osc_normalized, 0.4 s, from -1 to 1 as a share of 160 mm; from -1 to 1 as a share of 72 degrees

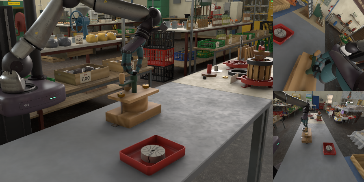R 425 303 204, 1 0 -100, -23 -97 0, 20, tips 15 28 124, 24 64 126, 7 63 125, -10 43 56, -22 42 51. Base. Camera 1155 -554 446, -62 74 -28, 77 64 -1

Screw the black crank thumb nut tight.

[0.000, 0.003, -0.002, 0.003, 0.001, -0.101, 0.89, 0.000, 0.000, 0.000, 0.000, 0.000, 0.000, 0.000, 0.000, 0.000, 0.000, 0.000, 0.000, 0.000, 0.000, 0.000, 0.000, 0.000, 0.000]
